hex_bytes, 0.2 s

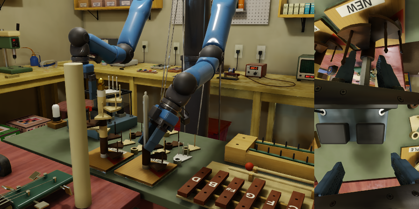R -295 275 1151, 0 100 0, 87 0 -49, 94. L -34 364 863, -54 80 -25, 41 0 -91, 42. Camera 461, 0 26 96, 100 0 0

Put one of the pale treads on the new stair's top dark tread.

7FF8028008008007FF0007D07FF7318008008008CB
